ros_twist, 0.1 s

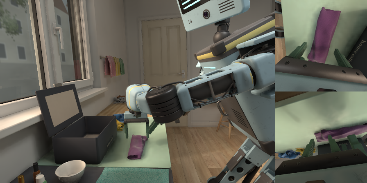R 451 -73 54, 61 0 -79, -1 100 0, 45. L 511 22 61, -1 0 -100, 100 4 -1, 92. Base. Camera 390 794 389, 14 -98 -14, -99 -13 -5

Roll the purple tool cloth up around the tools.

right_twist: {linear: {x: 0.000, y: 0.000, z: 0.000}, angular: {x: 0.00, y: 0.00, z: 0.00}}
right_gripper: {position: 0.041}
left_twist: {linear: {x: 0.000, y: 0.000, z: 0.000}, angular: {x: 0.00, y: 0.00, z: 0.00}}
left_gripper: {position: 0.092}
cmd_vel: {linear: {x: 0.000, y: 0.000}, angular: {z: 0.00}}
